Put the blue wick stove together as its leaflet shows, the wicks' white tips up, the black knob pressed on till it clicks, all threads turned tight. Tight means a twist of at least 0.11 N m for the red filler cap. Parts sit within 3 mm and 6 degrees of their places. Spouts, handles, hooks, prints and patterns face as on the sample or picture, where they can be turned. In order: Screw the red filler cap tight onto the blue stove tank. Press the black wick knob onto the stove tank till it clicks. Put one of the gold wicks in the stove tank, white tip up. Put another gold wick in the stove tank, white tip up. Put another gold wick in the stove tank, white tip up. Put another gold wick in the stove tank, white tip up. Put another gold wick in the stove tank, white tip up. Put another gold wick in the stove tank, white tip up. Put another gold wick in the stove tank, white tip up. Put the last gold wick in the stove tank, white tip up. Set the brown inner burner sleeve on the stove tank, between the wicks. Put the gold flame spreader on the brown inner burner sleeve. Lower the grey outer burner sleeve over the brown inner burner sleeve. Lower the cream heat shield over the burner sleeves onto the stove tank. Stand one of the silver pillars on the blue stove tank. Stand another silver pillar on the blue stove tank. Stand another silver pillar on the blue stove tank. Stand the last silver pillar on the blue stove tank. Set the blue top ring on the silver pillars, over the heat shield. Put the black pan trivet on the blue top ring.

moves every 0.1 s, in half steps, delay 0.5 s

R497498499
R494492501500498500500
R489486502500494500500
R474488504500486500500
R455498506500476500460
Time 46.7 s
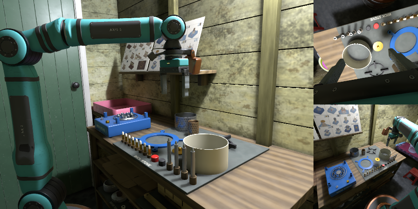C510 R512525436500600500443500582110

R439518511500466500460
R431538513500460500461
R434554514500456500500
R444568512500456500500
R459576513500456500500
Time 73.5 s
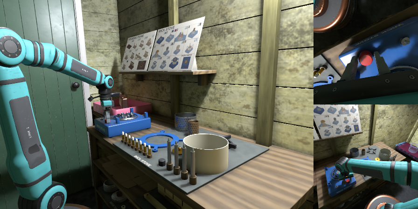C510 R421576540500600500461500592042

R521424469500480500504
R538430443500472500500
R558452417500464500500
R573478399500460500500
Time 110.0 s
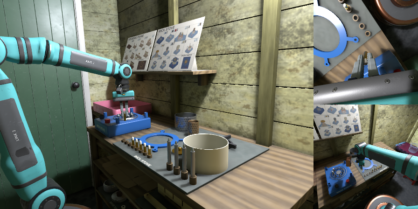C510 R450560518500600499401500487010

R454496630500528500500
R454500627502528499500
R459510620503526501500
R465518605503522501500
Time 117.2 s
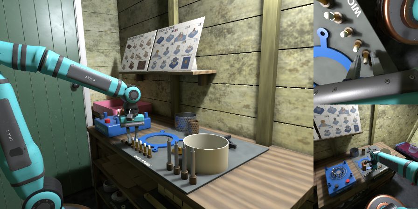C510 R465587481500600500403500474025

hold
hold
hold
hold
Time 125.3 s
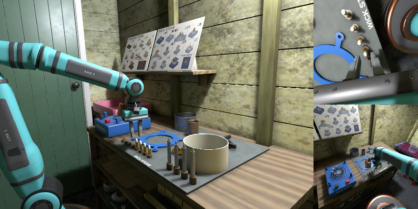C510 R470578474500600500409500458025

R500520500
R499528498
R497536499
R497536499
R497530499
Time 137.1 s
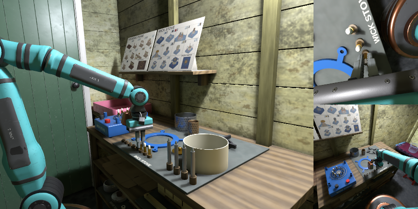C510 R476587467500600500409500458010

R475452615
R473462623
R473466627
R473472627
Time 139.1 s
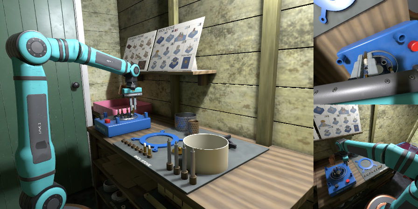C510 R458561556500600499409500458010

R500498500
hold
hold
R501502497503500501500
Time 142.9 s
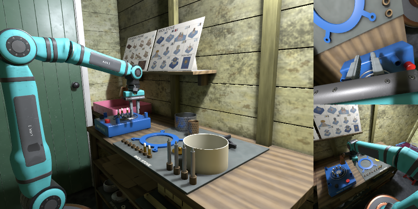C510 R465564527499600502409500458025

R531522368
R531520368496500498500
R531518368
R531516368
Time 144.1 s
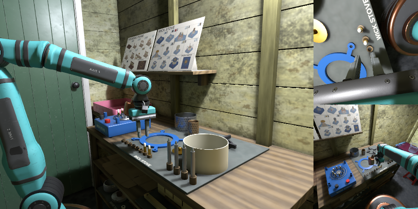C510 R480576465500600501409500458025

hold
hold
hold
R498498501
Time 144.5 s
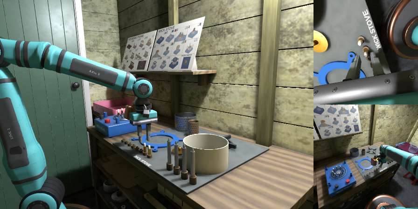C510 R481578460500600500409500458025

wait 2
R498502501
R498508501
R497518502
R497528499
R497534499
R497536499
R498528501
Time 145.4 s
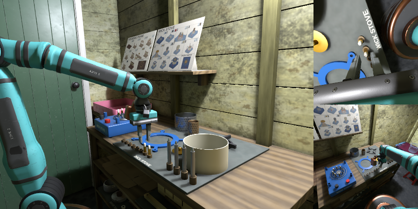C510 R481578460500600500409500458025

R498520501
hold
hold
R499498498
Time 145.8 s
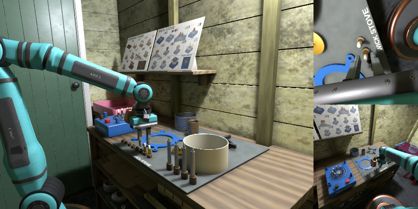C510 R481583460500600500409500458025

R499498498500500500482
hold
hold
hold
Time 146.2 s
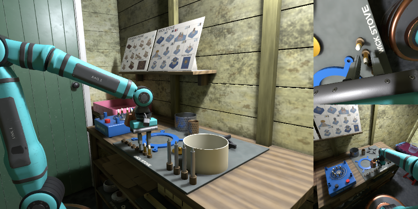C510 R481587460500600500409500458025

hold
hold
hold
hold
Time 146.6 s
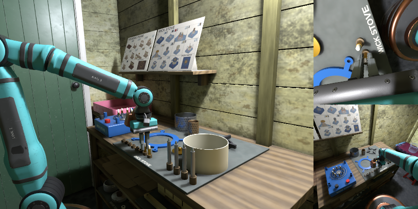C510 R481587460500600500409500458010

R497496499
R497486499
R497472502
R494452513
R487436529
R476432558500498500500
R464436584500496500500
R454448606500494500500
R448458617500494500500
R447468622502492499500
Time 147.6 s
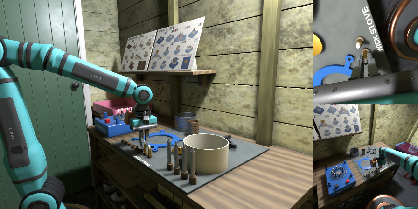C510 R480582461500600500409500458010

R448474624503492501500
R448480624503492501500
R448484624501494502500
R447486627501494502500
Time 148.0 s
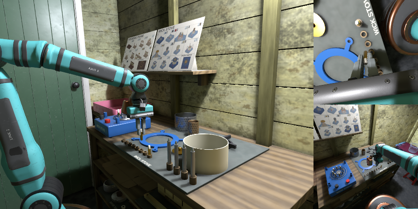C510 R476573473500600499410500456010

R447486627503494501500
R447486627503492501500
R446486625
R446486625501494502500
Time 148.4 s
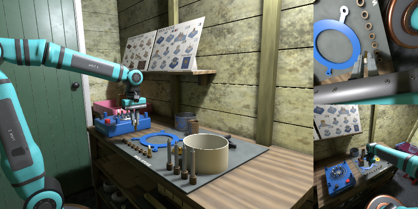C510 R467568494500600499412500452010

R449486626501494502500
R449484626500492500500
R451484625502492499500
R452486619503494501500
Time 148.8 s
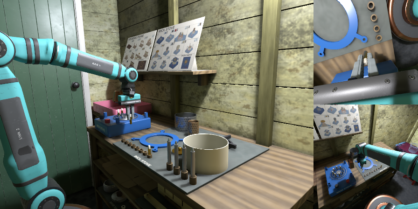C510 R458565518500600500414500449010

R457490607503494501500
R467496582
R477500555
R489502528
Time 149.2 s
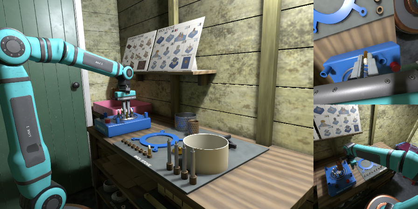C510 R449563540500600499416500445010

hold
R498500501
hold
hold
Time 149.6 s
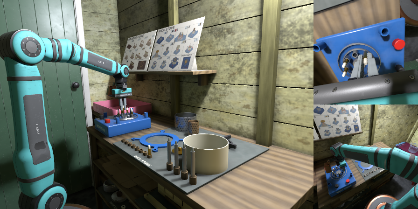C510 R443562556500600499418500443010

hold
hold
R501498497
hold
hold
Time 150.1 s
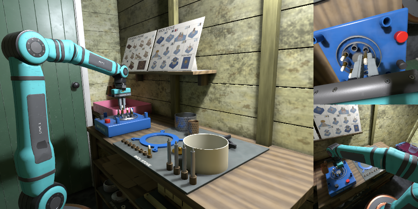C510 R441562559500600500418500443010

R500502496504500502500
R500506496507500503500
R500518496
R500528496504500502500
R501536497
R501538497
R501532497
R501524497
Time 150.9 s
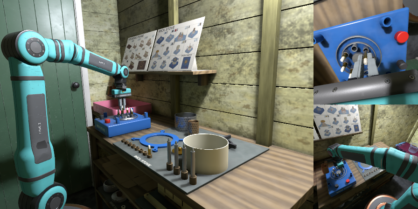C510 R442563559499600502418500443010

hold
hold
hold
R501502497
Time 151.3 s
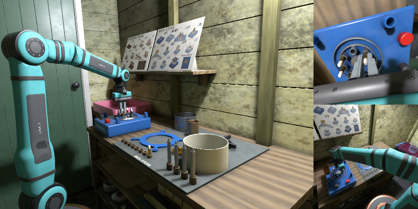C510 R442569559498600503418500443010

R501500497499500498511
hold
R501498497
R499496498500500500500
R499492498
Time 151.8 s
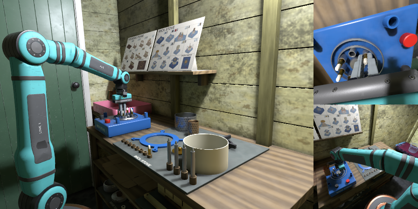C510 R442571559498600503418500443010

R499484498
R501468497
R500446493500502500500
R503432486500506500500
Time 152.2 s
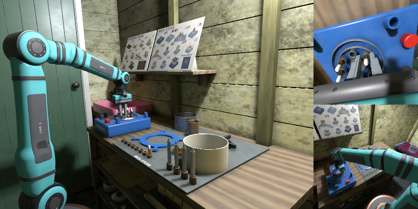C510 R442571559498600503418500443021

R514434461500514500500
R527448433500524500504
R540470402500534500500
R547490384499540498500
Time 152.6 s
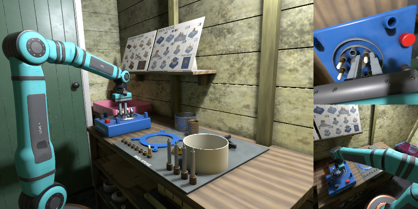C510 R442568559498600503418500443021

R551506374499542498500
R552516372499542498500
R552522372497542499500
R553524373497542499500
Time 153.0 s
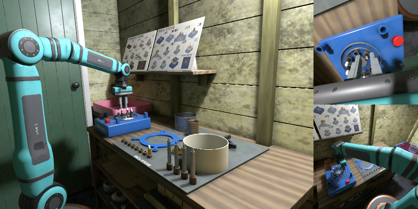C510 R446558550498600503412500453025

R553528373497544499500
R553530373497544499500
R552530372497544499500
R552530372497542499500
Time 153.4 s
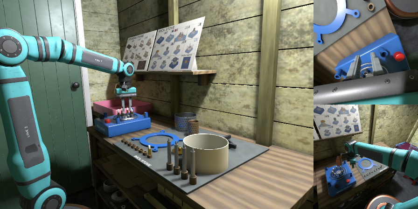C510 R453559531499600503404500473025

R552528372497542499500
R553528373496542498500
R554526372496544498500
R553524371496544498500
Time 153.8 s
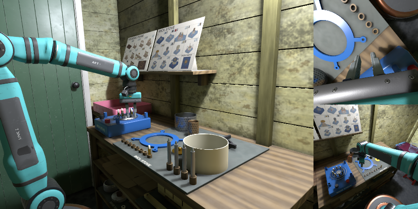C510 R462564510499600502400499499025

R553522371497544499500
R552520372497542499500
R550520380497536499500
R544522390497530499500
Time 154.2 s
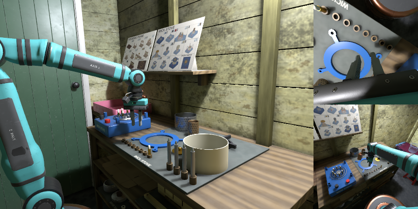C510 R471569488500600502403499524025

R533524418497520499500
R521522446
R511516472
hold
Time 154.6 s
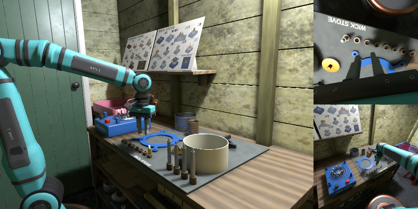C510 R481574464500600501413499550025

hold
hold
hold
hold
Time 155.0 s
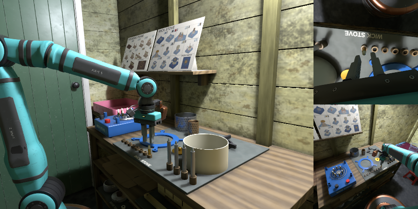C510 R486577453500600501418499558025

hold
R497498502
hold
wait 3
R497502499
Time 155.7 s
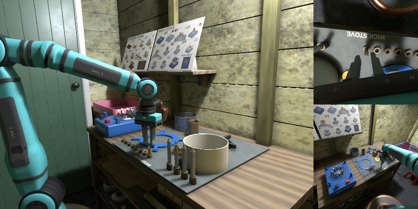C510 R486578453500600500418500557025

R497508499
R497518499
R498528501
R498536501
R500536500
R499530498
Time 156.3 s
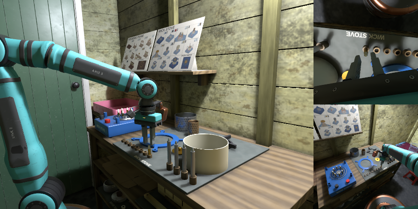C510 R486578453500600500418500557025

R497520499
hold
hold
hold
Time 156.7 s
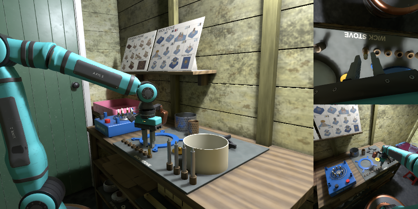C510 R486582453500600500418500557025

R500498500500500500482
hold
hold
hold
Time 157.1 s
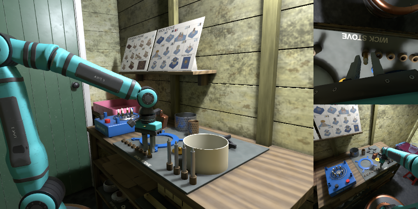C510 R486587453500600500418500557025

hold
hold
hold
hold
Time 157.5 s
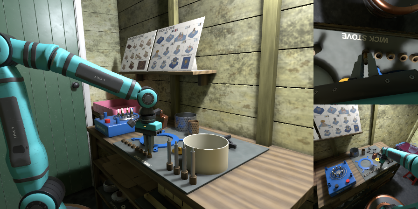C510 R486587453500600500418500557011

R497492499
R497482499
R496464505
R493446516500502500500
R486436539500504500500
R475438571500508500500
R467448597500510500500
R460460612500512500500
R457468619503512501500
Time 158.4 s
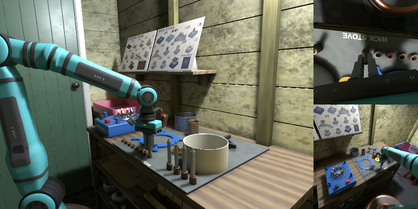C510 R486585453500600500418500557010

R456474622503512501500
R455478624503512501500
R455480624502512499500
R455480624502512499500
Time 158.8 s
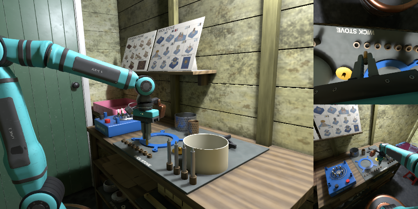C510 R483575463500600499420501560010

R455480624503512501500
R458480625501512502500
R458480625501512502500
R458482625501512502500
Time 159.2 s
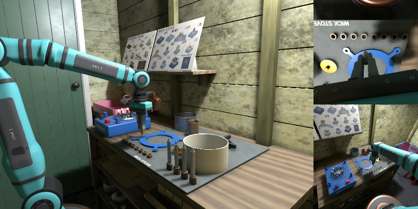C510 R476570484500600499425501566010

R455482624503512501500
R455482624503512501500
R455482624503512501500
R458482625500512500500
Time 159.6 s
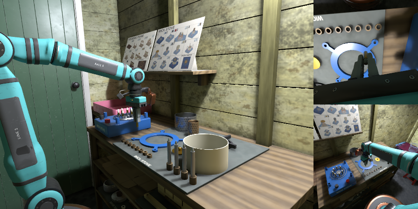C510 R469567505501600499430501571010

R458484625500512500500
R458486621500512500500
R460492612503510501500
R468498591
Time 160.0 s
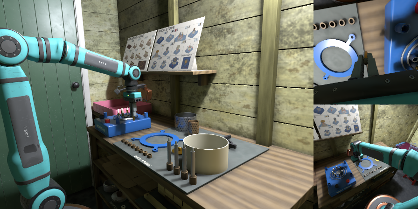C510 R462564526500600500435501576010

R477506563
R486508536
hold
hold
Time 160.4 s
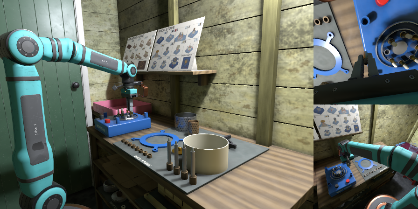C510 R454561550501600499441501581010

hold
hold
hold
R501498497
